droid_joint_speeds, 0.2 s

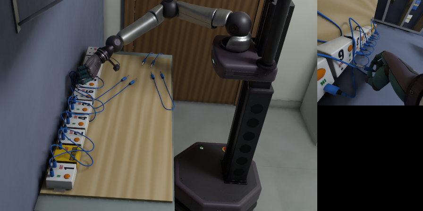R joints 29 94 77 74 -50 9 -116, 760 218 138, 88 18 -43, -20 98 0, 2, tips 18 35 105, 19 58 108, 6 45 62, -10 43 56, -22 42 51. Torso joints 789. Base. Camera 455 1613 1111, -4 -79 -61, -100 -1 7

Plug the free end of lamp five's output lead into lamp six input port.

[0.00, 0.00, 0.00, 0.00, 0.00, 0.00, 0.00, 1.00, 0.004, -0.001, 0.005, 0.000, 0.000, 0.000, 0.000, 0.000, 0.000, 0.000, 0.000, 0.000, 0.000, 0.000, 0.000, 0.000, 0.000, 0.000, 0.00]
